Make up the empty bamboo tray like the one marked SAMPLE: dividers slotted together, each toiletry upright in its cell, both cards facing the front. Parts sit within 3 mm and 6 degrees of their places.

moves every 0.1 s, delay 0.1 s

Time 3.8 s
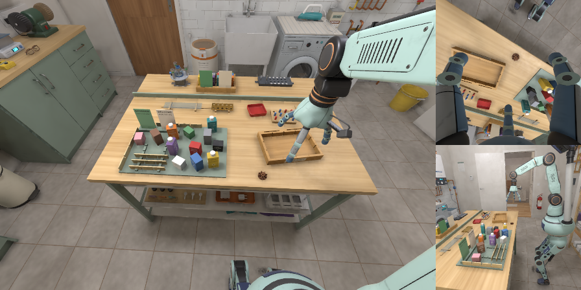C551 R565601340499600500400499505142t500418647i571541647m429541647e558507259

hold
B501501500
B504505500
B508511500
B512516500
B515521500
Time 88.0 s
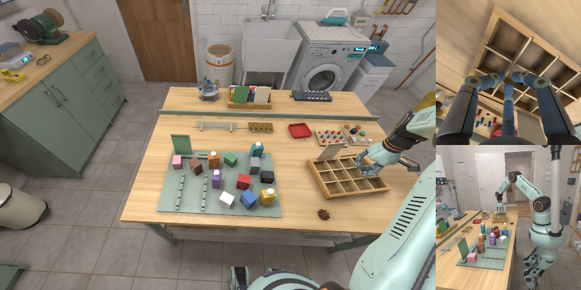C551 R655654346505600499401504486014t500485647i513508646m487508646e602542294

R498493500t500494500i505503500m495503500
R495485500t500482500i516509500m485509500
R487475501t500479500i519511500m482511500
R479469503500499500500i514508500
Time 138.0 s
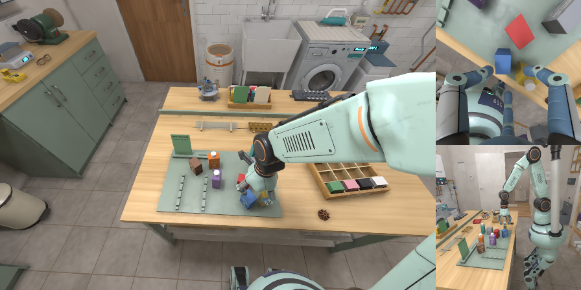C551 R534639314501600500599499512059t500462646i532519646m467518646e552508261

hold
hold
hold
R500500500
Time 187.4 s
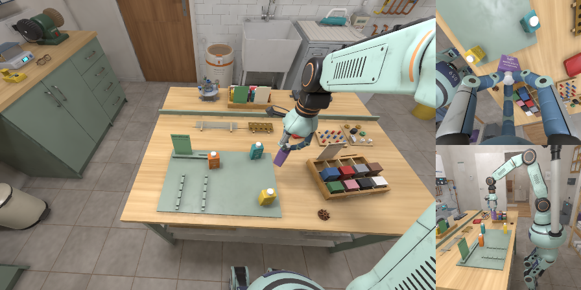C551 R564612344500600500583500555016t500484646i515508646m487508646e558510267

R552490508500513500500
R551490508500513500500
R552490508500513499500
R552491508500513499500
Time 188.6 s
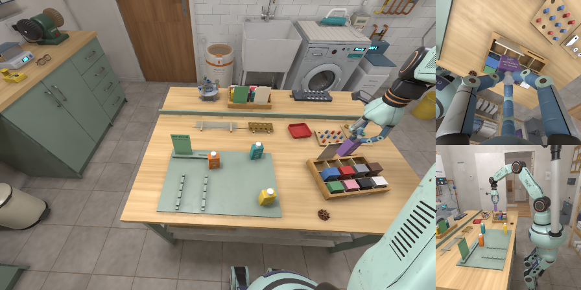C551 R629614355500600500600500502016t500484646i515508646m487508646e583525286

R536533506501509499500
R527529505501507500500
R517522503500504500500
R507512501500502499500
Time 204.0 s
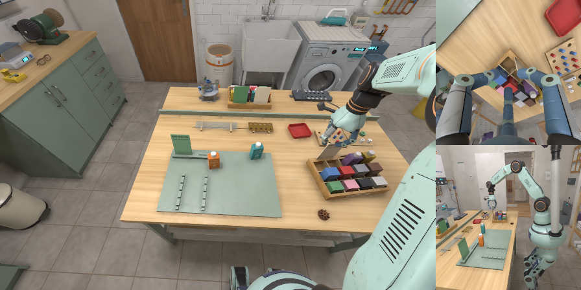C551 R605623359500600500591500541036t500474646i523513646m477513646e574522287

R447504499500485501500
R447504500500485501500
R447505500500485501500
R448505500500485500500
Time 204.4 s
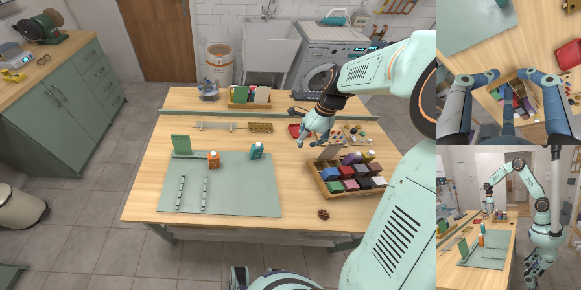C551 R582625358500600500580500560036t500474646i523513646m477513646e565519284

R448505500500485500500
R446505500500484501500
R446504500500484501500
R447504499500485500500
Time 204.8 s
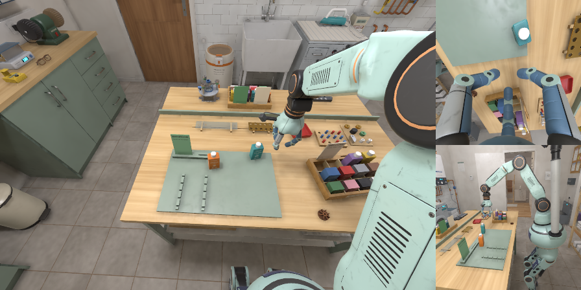C551 R559627358500600500564500577036t500474646i523513646m477513646e557518284

R448505499500485500500
R446505500500485501500
R446505500500484501500
R448504500500485501500
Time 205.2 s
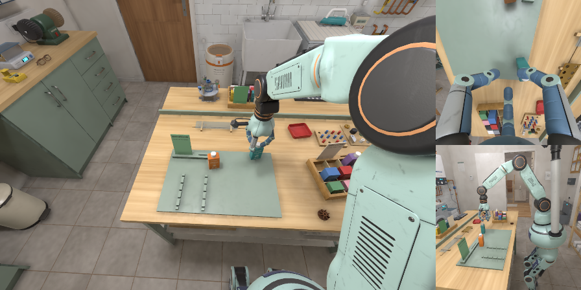C551 R535629357500600500544500590036t500474646i523513646m477513646e549519285

R447505500500485500500
R448504500500485500500
R450504499500486501500
R456505500500487501500
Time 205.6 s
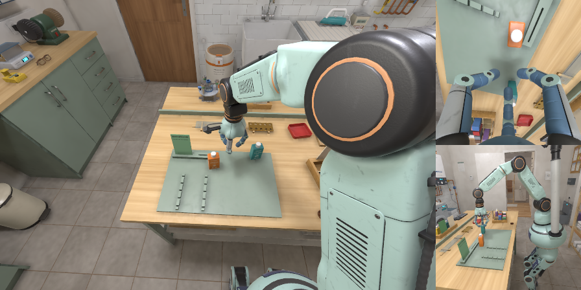C551 R512631357501600500522500597036t500474646i523513646m477513646e540523288

R469509500500491501500
R483511500500495501500
R493507500
R498503500500499500500
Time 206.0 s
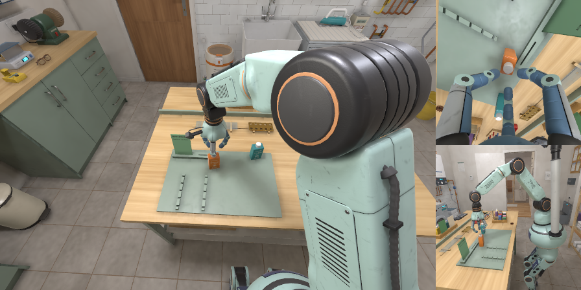C551 R499634357500600500509500600036t500474646i523513646m477513646e533526291

hold
hold
hold
R500508498
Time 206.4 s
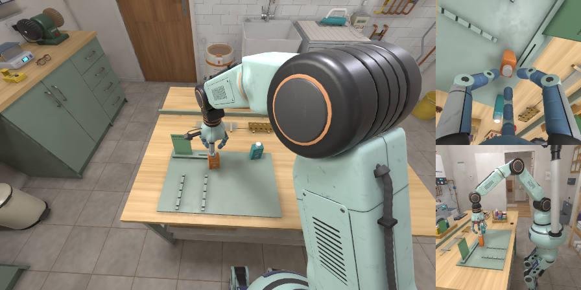C551 R498635357500600500508500600036t500474646i523513646m477513646e533527291

R499516497500501500500
R498518498
R499514499
R500508499
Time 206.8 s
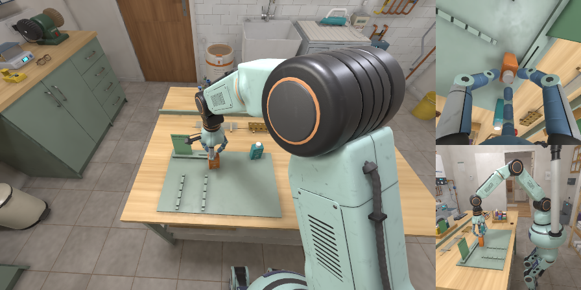C551 R497641356500600500509500600036t500474646i523513646m477513646e532528293

hold
hold
Rt500505500i495498500m504498500
Rt500511500i490495500m510495500
Rt500511500i490494500m510495500
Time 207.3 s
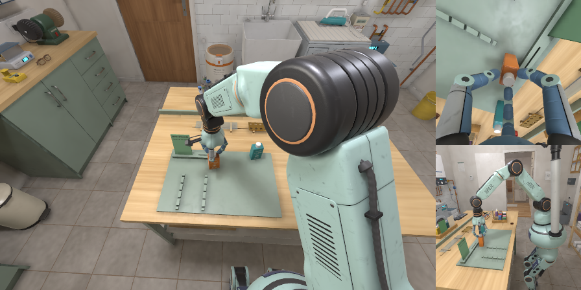C551 R497642356500600500509500600034t500475646i522513646m478513646e531529294

Rt500502499i497498499m503498499
Rt500504497i493496496m506496496
Rt500506497i491495495m509495495
Ri492496496m508496496
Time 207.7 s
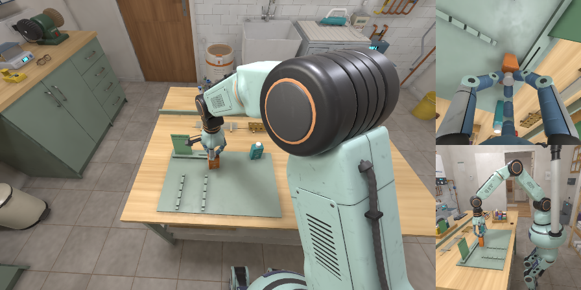C551 R497642356500600500509500600019t500483646i515508646m484509646e531529294

hold
Ri492496496m508495496
Rt500506497
Ri492495496
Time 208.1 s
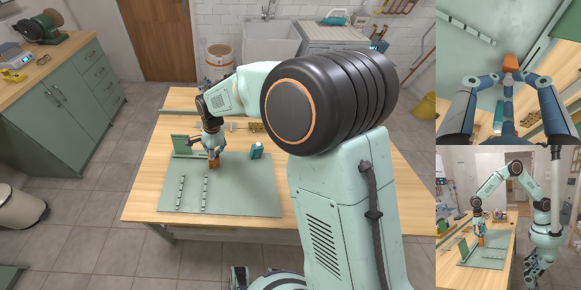C551 R497642356500600500509500600017t500484646i514508646m485509645e531529294

R500498500i491495496m509495496
R500492500
R502486500t500507497i491495495
R513480500m510495495
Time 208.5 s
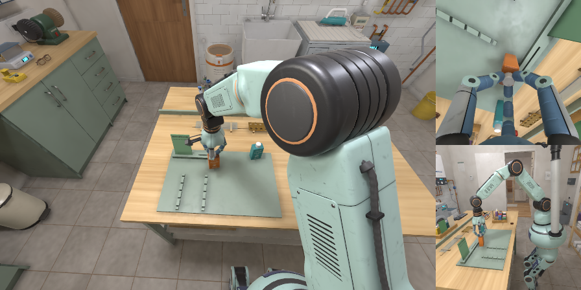C551 R497641356500600500509500600017t500484645i514508646m485508646e532529293

R526476499i490494495m511494495
R538474499t500508496i489494494m511494494
R546475499500501500500
R549476499
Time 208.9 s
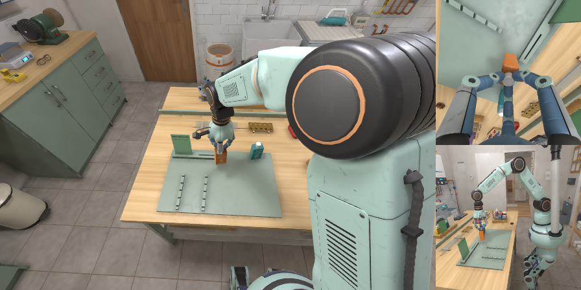C551 R507631356500600500508500600017t500484645i514508646m485508646e538523288

R550477499
R550479498
R551480498499501499500
R552481499
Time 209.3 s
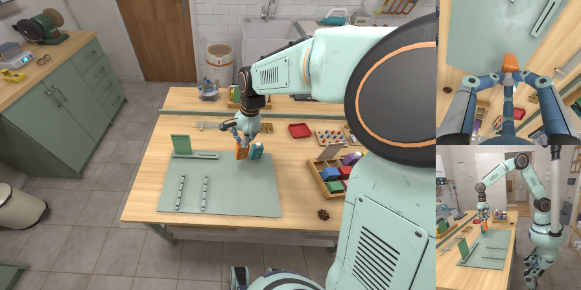C551 R529621355499600500509500600016t500484645i514508646m486508645e548517281

R551483499500501499500
R552485499
R553486498
R554487498
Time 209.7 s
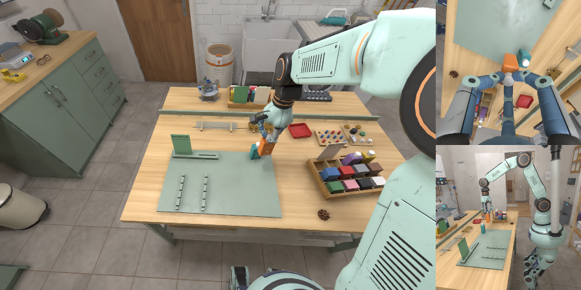C551 R551614355499600500511500599016t500484645i514508646m486508645e555514276

R554488499500501499500
R552488499
R552489499499501499500
R553489499
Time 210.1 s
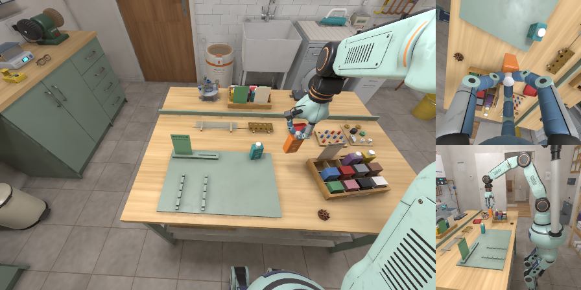C551 R575609355499600500511500599016t500484645i514508646m486508645e561513275

R553489499
R553489498500501500500
R551491498
R543499499
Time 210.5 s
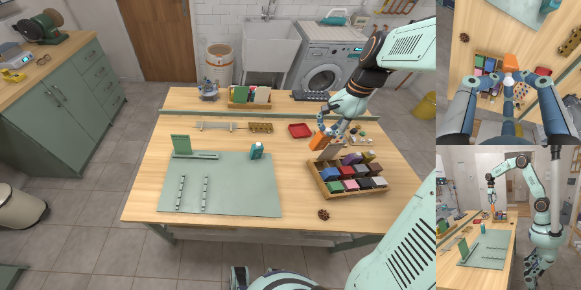C551 R598604354499600500512500599016t500484645i514508646m486508645e568515277

R533509500
R521525500
R512539500
R508548500
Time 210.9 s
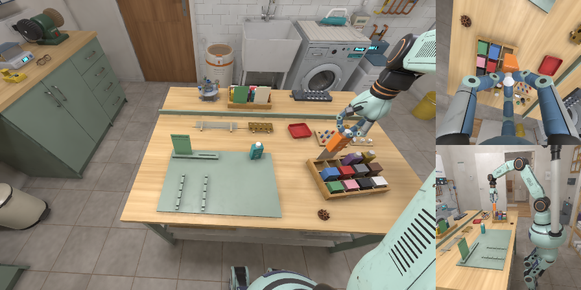C551 R613608354499600500513500599016t500484645i514508646m486508645e575518281

R506549500
R503542500
R501529500
R500515500
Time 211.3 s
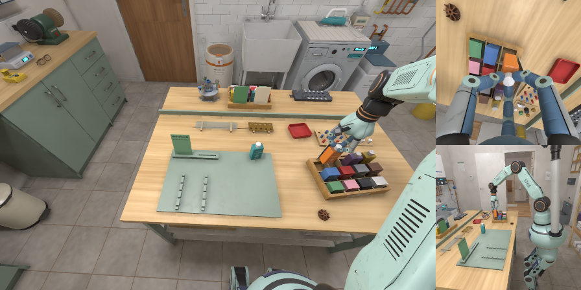C551 R616628354499600500513500599016t500484645i514508646m486508645e579524287

hold
hold
hold
hold
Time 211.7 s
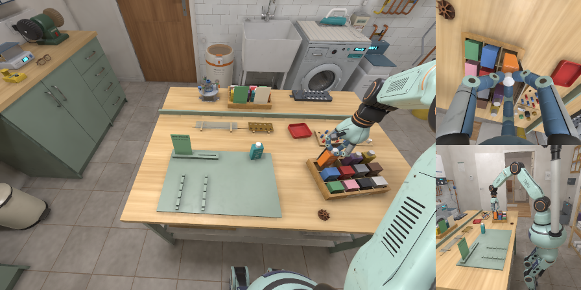C551 R616632354500600500513500599016t500484645i514508646m486508645e580525289

R499506499500502500500
R499513498500503500500
R499519499
R500521500
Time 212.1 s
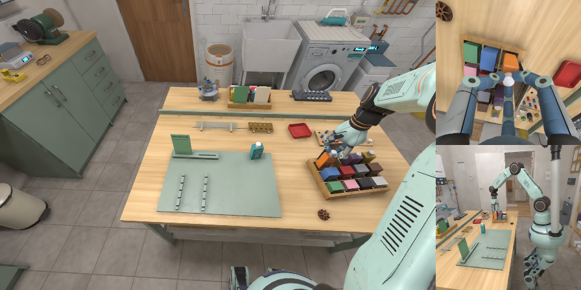C551 R616636354500600500516500599016t500484645i514508646m486508645e580526289

R500518500
R500512500
R500506500m510493494
hold
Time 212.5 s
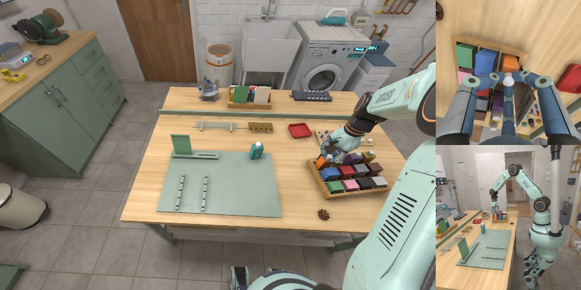C551 R616643354500600500516500599016t500484645i514508645m486508645e581528292

hold
Rt500504498i495497497m505496497
Rt500501500i500500501m501500500
Rt500498500i502501500m498501500
Rt500497500i502501500m498501500
Rm498501500
R500501500
hold
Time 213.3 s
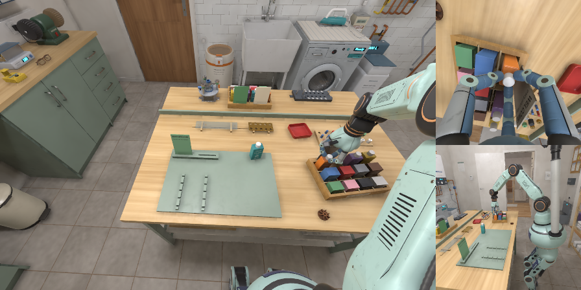C551 R616643354500600500516500599022t500481645i516509646m483510646e582529292

Rt500498500i502501500
Rt500498501m499501501
Rt500498501i502501501
Rm499501501
R500496500t500495500i504503500m495503500
R500489500i505503500m494503500
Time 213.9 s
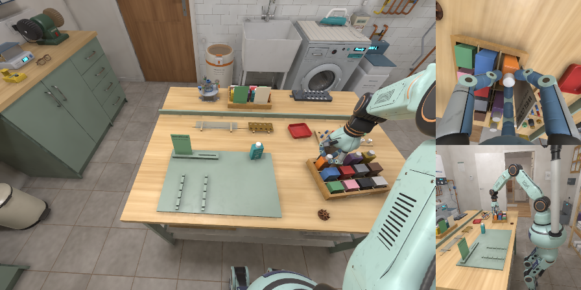C551 R616643354500600500516500599026t500479646i518510646m482510646e582529292

R500478500i504502500m496502500
R500466500m499501500
R498462500
R493468501500499500500
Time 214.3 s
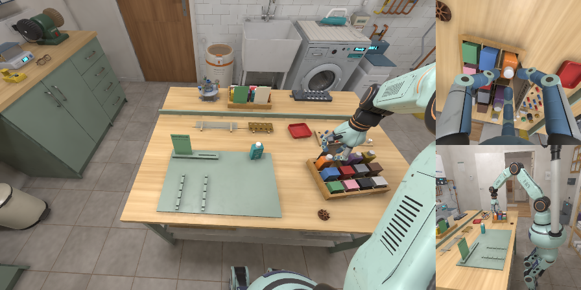C551 R616634354500600500515500599036t500474646i523513646m477513646e580525289

R481479504499495500500
R467489508499491500500
R456499511500489500500
R451504512500488500500
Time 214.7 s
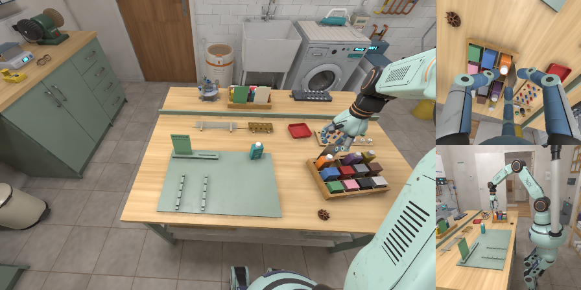C551 R608624355500600500508500600036t500474646i523513646m477513646e574521285

R448507512500487501500
R449508512500487501500
R449508512500487500500
R448508512500487500500
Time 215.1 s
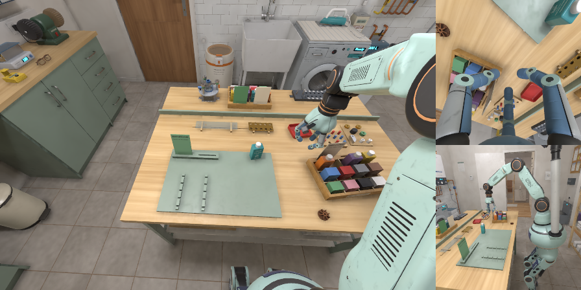C551 R586626360500600500489500599036t500474646i523513646m477513646e567521287

R447508512500487501500
R448508512501487501500
R450508511501488501500
R454507510500489501500
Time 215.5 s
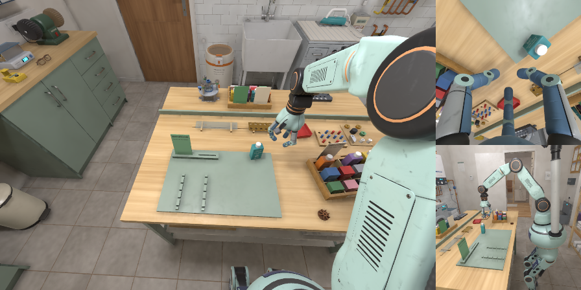C551 R563630365500600500470500595036t500474646i523513646m477513646e559523291

R463509509500490500500
R477512506500494500500
R489511502500497501500
R497505501
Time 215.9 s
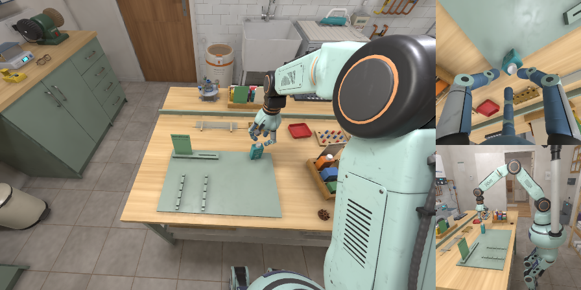C551 R547634369501600500457501590036t500474646i523513646m477513646e553526295

hold
R500500500
hold
hold
R499508500
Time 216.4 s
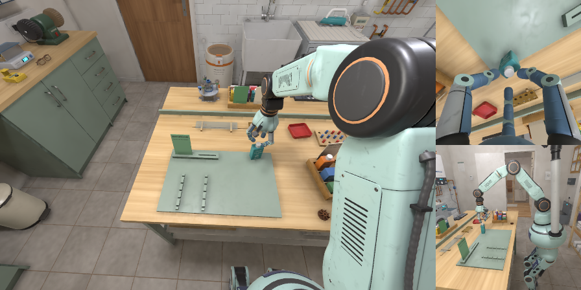C551 R546635369500600500456500590036t500474646i523513646m477513646e552526295

R498516501500499500500
R499518501
R500514500
R500507499
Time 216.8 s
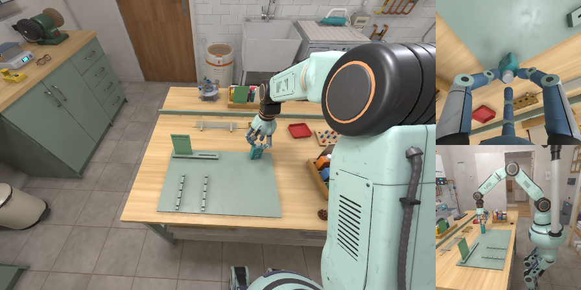C551 R546641369500600500456500590036t500474646i523513646m477513646e552528298

hold
R500500500
hold
Rt500505500i495498500m504497500
Rt500511500i490495500m510494500
Rt500511500i490494500m510494500
